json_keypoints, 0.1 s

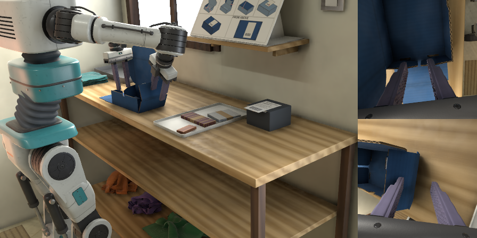R 459 -104 889, 17 53 -83, -2 -84 -54, 54. L 469 171 869, 2 -9 -100, -100 1 -2, 40. Base. Camera -541 -1432 1350, 60 73 -33, 75 -65 -6
{"right": {"points": [438.1, -167.9, 988.3, 459.1, -73.2, 908.7, 457.9, -135.1, 868.7]}, "left": {"points": [466.4, 182.2, 988.7, 439.1, 171.3, 868.6, 498.6, 170.5, 869.9]}, "base": [0.0, 0.0, 0.000]}

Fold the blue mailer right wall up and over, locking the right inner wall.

{"right": {"points": [436.9, -141.8, 975.8, 458.5, -47.3, 896.2, 456.8, -109.3, 856.2]}, "left": {"points": [464.0, 182.2, 970.2, 432.9, 172.2, 850.7, 494.6, 171.3, 850.6]}, "base": [0.0, 0.0, 0.001]}
